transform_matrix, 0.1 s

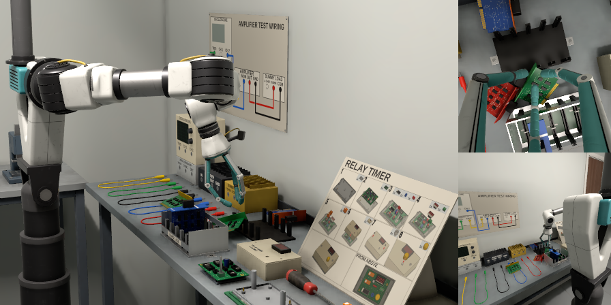R 513 -190 101, 31 -14 -94, -70 -71 -12, 26, tips 0 -20 200, 17 10 199, -17 10 199. Base. Camera -434 -2036 676, 44 87 -21, 89 -45 0
matrix: 0.647 -0.696 0.311 0.513 -0.693 -0.707 -0.141 -0.190 0.318 -0.125 -0.940 0.101; gripper: 0.026; thumb: 0.000 -0.020 0.200; index: 0.017 0.010 0.199; middle: -0.017 0.010 0.199
base: 0.000 0.000 0.000

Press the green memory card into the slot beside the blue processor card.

matrix: 0.642 -0.699 0.315 0.513 -0.696 -0.704 -0.141 -0.190 0.320 -0.129 -0.939 0.099; gripper: 0.027; index: 0.017 0.010 0.200; middle: -0.017 0.010 0.200
